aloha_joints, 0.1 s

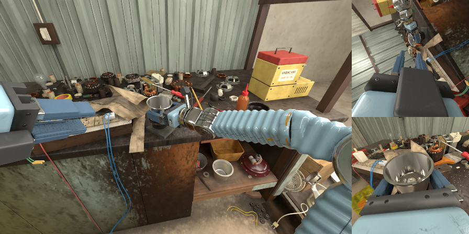R joints 14 7 31 119 125 18 26, 572 -44 99, 77 61 -19, 63 -78 0, 88. L joints -38 -34 6 110 -10 52 -120, 301 108 265, 68 -59 -43, 0 59 -80, 31. Torso joints 255. Camera 58 -16 416, 81 -15 -57, -18 -98 0
[-0.661, -0.588, 0.103, 1.923, -0.170, 0.912, -2.092, 0.33, 0.239, 0.116, 0.535, 2.077, 2.190, 0.308, 0.456, 0.94, 0.255]

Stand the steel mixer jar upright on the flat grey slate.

[-0.661, -0.589, 0.103, 1.924, -0.170, 0.913, -2.092, 0.34, 0.246, 0.114, 0.545, 2.070, 2.145, 0.283, 0.499, 0.83, 0.255]
